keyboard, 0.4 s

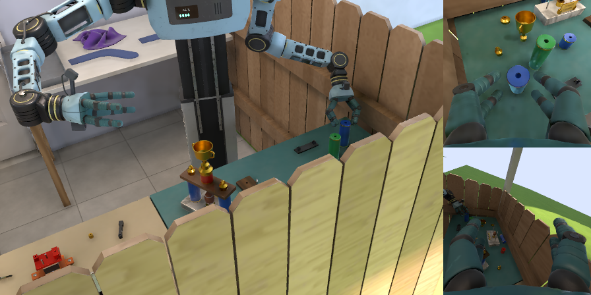R -269 538 843, 100 7 -2, 0 -35 -94, 112, tips 19 -66 131, 19 66 131, -19 66 131, -19 -66 131. L 372 943 1293, 3 70 -71, -100 0 -5, 50, tips 18 33 131, 19 -33 131, -19 -33 131, -19 33 131. Base. Camera 1035, -5 62 78, 100 8 0

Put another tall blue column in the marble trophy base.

L> f10 w1
